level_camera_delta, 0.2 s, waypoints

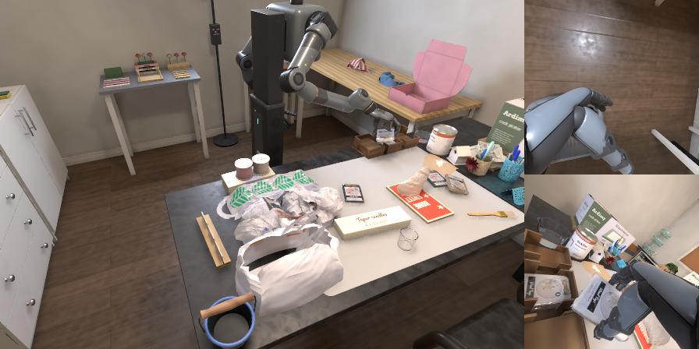R 588 677 1257, 23 96 -13, 91 -26 -33, 75, tips 16 0 124, 28 92 125, 6 92 125, -14 42 57. L 201 915 1893, 86 41 -30, 30 -89 -35, 96, tips 17 13 122, 29 -106 123, 6 -107 125, -18 -107 121. Base. Camera 1570, -1 59 81, 100 1 0

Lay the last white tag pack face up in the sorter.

R543527571502442521485t501516501i499493500m500492499r500500500 L500500500500499500500m500500500 B500500500
